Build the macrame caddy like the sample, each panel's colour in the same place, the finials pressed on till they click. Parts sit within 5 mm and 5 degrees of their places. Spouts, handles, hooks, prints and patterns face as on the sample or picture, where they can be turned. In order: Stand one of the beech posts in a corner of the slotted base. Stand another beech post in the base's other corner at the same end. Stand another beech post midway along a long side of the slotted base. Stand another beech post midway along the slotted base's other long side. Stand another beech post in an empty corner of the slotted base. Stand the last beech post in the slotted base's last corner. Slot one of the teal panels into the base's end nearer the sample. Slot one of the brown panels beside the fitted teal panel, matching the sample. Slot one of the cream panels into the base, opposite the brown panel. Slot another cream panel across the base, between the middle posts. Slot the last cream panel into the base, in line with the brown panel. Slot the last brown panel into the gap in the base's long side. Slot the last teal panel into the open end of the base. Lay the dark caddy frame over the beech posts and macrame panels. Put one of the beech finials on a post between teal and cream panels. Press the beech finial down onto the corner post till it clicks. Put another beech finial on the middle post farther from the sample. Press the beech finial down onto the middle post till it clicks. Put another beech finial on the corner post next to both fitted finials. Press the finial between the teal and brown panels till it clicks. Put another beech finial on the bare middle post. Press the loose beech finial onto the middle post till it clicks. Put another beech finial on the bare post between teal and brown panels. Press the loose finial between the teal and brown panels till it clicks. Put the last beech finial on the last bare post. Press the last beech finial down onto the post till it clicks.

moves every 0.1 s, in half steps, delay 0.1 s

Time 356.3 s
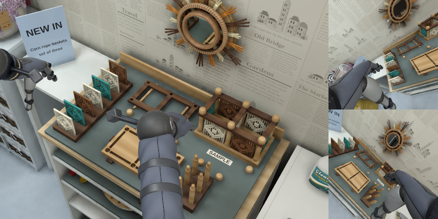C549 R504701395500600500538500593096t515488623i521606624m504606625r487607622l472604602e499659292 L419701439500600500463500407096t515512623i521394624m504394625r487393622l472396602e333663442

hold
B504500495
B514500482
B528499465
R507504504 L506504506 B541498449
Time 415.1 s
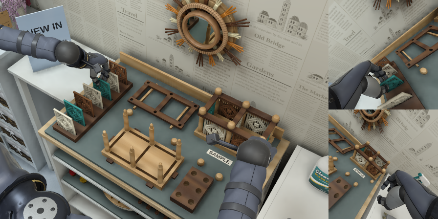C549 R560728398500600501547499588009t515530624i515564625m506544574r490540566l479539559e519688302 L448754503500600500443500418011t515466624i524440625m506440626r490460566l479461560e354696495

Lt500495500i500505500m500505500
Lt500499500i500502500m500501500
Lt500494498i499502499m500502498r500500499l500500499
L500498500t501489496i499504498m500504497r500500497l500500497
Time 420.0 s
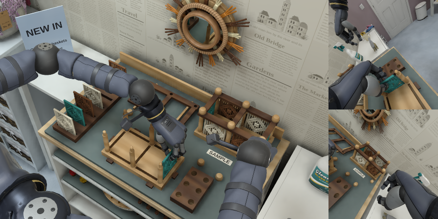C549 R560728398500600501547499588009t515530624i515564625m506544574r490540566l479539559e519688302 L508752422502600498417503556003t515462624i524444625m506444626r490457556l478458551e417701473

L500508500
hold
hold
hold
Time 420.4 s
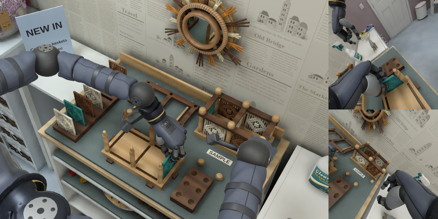C549 R560728398500600501547499588009t515530624i515564625m506544574r490540566l479539559e519688302 L508754422502600498417503556003t515462624i524444625m506444626r490457556l478458551e416703472

hold
L500502500t500494498i499503499m500503499
Lt500499500i500501500m500501500
Lt500501500i500498500m500498500
Lt500503500i500497500m500497500
Lt500504500i500496500m500496500
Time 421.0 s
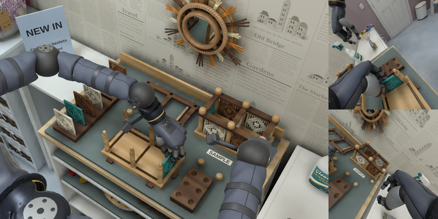C549 R560728398500600501547499588009t515530624i515564625m506544574r490540566l479539559e519688302 L508754422502600498417503556006t515464625i524443626m506443626r490457556l478458551e417703472

L500498500t500507500i500494500m500493500r500501502l500501501
L498488499r500501504l501503503
L497472501l500501504
L491456508500494500500t500501500m500499500r500501506l500501503
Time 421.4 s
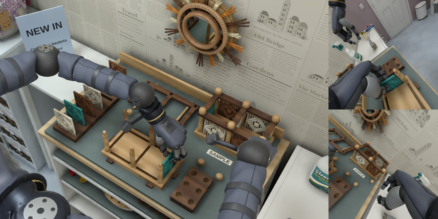C549 R560728398500600501547499588009t515530624i515564625m506544574r490540566l479539559e519688302 L508753422502600498418503556018t515470625i524437625m506436626r490458558l478460552e417702472

L481448515500488500500r500501505l500499504e484460524
L463460532500478500500r500501505l501501504
L446478546499468502500r500500502l501501504
L438492552499462502500r500500502
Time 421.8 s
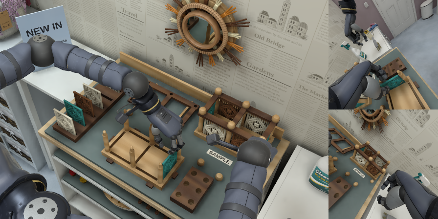C549 R560728398500600501547499588009t515530624i515564625m506544574r490540566l479539559e519688302 L504744426502600498413503549020t515471625i524436625m506435626r490459564l478460557e412696477

L437496554499462502500
L440496552501462503500
L440496550501462503500
L440496550499462502500
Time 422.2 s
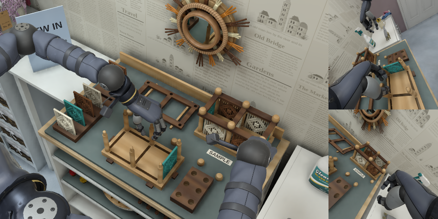C549 R560728398500600501547499588009t515530624i515564625m506544574r490540566l479539559e519688302 L490743437502600498403502523020t515471625i524436625m506435626r490459566l479461559e398693487

L438496552499462502500e437492526
L437496554499462502500e438490523
L440496552502462501500e439490521
L440498550501462503500
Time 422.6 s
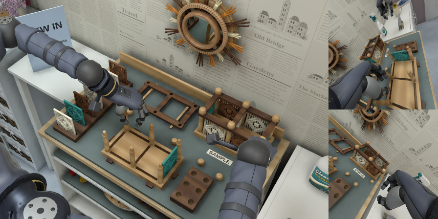C549 R560728398500600501547499588009t515530624i515564625m506544574r490540566l479539559e519688302 L477742448501600499400501495020t515471625i524436625m506435626r490459566l479461559e385692492

L440496550499462502500
L440494552499462502500
L438496552501462503500
L438496552501462503500
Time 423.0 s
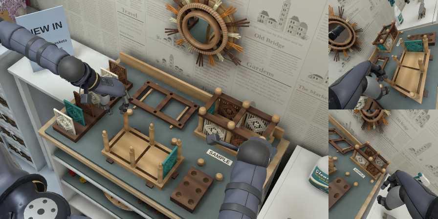C549 R560728398500600501547499588009t515530624i515564625m506544574r490540566l479539559e519688302 L464741458501600499406501467020t515471625i524436625m506435626r490459566l479461559e372691495

L438496552499462502500
L440496552499462502500e445490502
L440498552499462502500
L440498552501464503500
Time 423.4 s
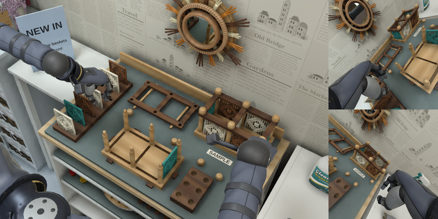C549 R560728398500600501547499588009t515530624i515564625m506544574r490540566l479539559e519688302 L451740469501600499419500442020t515471625i524436625m506435626r490459566l479461559e359691496

L440500550501464503500
L446516546502466501500
L454532538500472500500
L472538523499482502500
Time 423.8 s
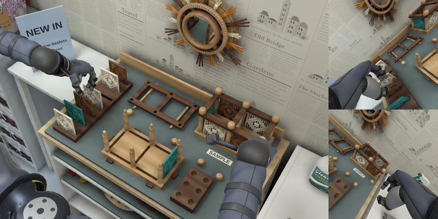C549 R560728398500600501547499588009t515530624i515564625m506544574r490540566l479539559e519688302 L438741480500600500437500422020t515471625i524436625m506435626r490459566l479461559e348691495

L489532509
L499520502
hold
hold
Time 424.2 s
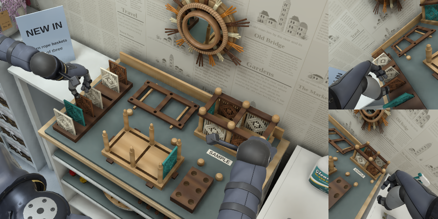C549 R560728398500600501547499588009t515530624i515564625m506544574r490540566l479539559e519688302 L434748483499600499444499417020t515471625i524436625m506435626r490459566l479461559e345694494

hold
hold
L500506500501500498500e503496499
L501516498
L499522497
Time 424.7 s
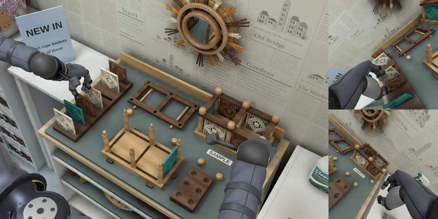C549 R560728398500600501547499588009t515530624i515564625m506544574r490540566l479539559e519688302 L434748483500600500443500418020t515471625i524436625m506435626r490459566l479461559e345694494

L498526499t500495500i500504500m500505500
L500522500t500494500i500505500m500506500
L500514500t500494500i500505500m500506500
L500506500t500495500i500506500m500506499
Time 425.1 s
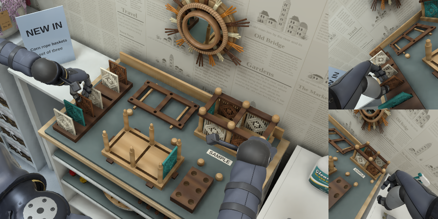C549 R560728398500600501547499588009t515530624i515564625m506544574r490540566l479539559e519687302 L434753483500600500443500418014t515467625i524439626m506439626r490459566l479461559e345695494

Lt500495500i500505500m500506500
Lt500495500i500506500m500506500
Lt500497499i499502499m500501499
Lt501491497i499503499m500502498r500500499l500500499
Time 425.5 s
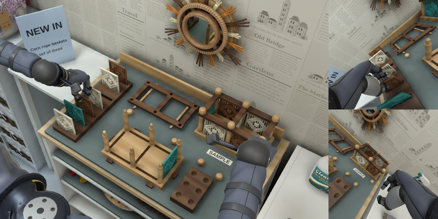C549 R560728398500600501547499588009t515530624i515564625m506544574r490540566l479539559e519687302 L434754483500600500443500418005t515464625i524444626m506444627r490459566l479461559e345696494

L500500500t501486495i498505498m500504497r500500497l501500497
L500488500t501486495i499506498m500506497
L501472498t501486495i499508497m499508496r500500497
L510458488r500500497l501500497
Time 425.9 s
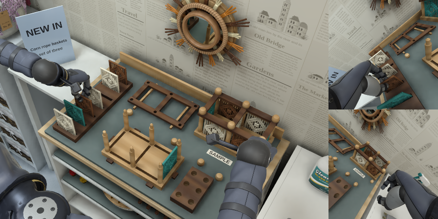C549 R560728398500600501547499588009t515530624i515564625m506544574r490540566l479539559e519687302 L434753483500600500443500417004t515462624i524444626m506444626r490460564l479461557e345696494

L525454472
L547464450r500500497e579492508
L568478431502500501500r500500497l500500498e613494506
L577488422503500499500e626500498
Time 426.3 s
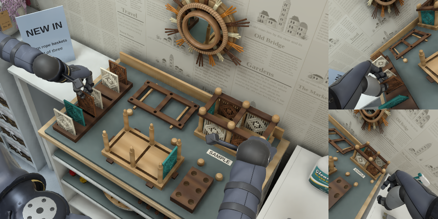C549 R560728398501600501547499588009t515530624i515564625m506544574r490540566l479539559e519688302 L439745477501600500444500417003t515462625i524445626m506444625r490460561l480461554e354693495

L578492418r500499497l500499498e628508486
L576492417e625508476
L574494418e622506465
L576492419501500498500e616502457
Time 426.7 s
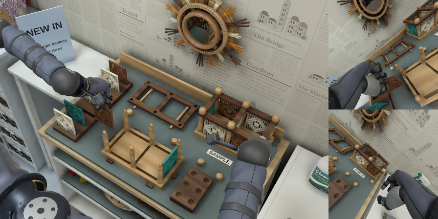C549 R560728398501600501547499588009t515530624i515564625m506544574r490540566l479539559e519688302 L456743460501600501444501417003t515462624i524445626m506444625r490459558l479460552e381694493

L576492419r499499499l500499499e611504447
L576492419503500499500e605504441
L574492418e597484438
L574494418t502486495r500499499l500499500e590470434
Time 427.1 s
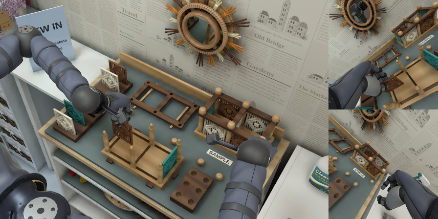C549 R560728398501600501547499588009t515530624i515564625m506544574r490540566l479539559e519688302 L473741444501600502444502417003t515462624i524445626m506444625r490458557l479459551e405695483

L573498422501500498500e581478429
L566514431e565498434
L553532445e548528442
L531536468e527536462
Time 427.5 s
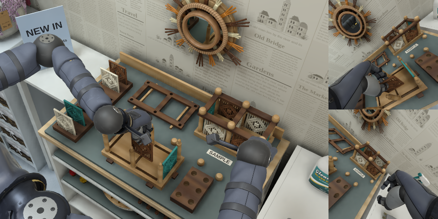C549 R560728398501600501547499588009t515530624i515564625m506544574r490540566l479539559e519687302 L489741427502600503444503417003t515462624i524445626m506444625r490458556l478458551e423691468

L510530488
L500518500
L497506501501500498500
hold
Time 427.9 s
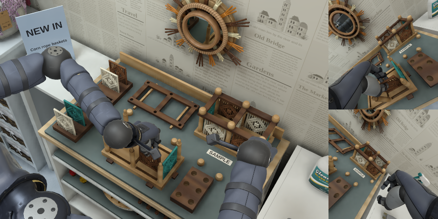C549 R560728398500600501547499588009t515530624i515564625m506544574r490540566l479539559e519688302 L493748423502600503444503417003t515462624i524445626m506444625r490457556l478458551e426696463

hold
hold
hold
hold
hold
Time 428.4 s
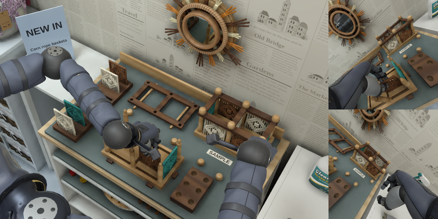C549 R560728398500600501547499588009t515530624i515564625m506544574r490540566l479539559e519688302 L493748423502600503444504417003t515462624i524445626m506444625r490457556l478458551e426696463

L494502492497498501500
L486502483496496501500
L485502481
L488502484
L493506489
